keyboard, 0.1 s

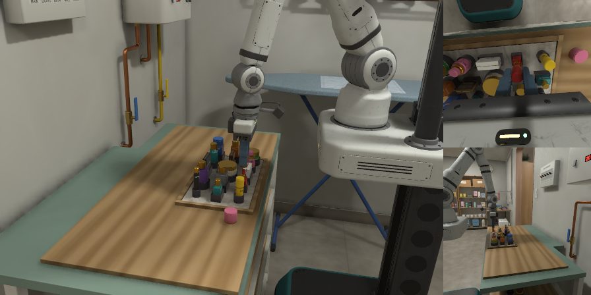R 71 430 1004, 0 100 0, -21 0 -98, 19. Base. Camera 544, 1 37 93, 100 -2 0

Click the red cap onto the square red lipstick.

> f6 x19
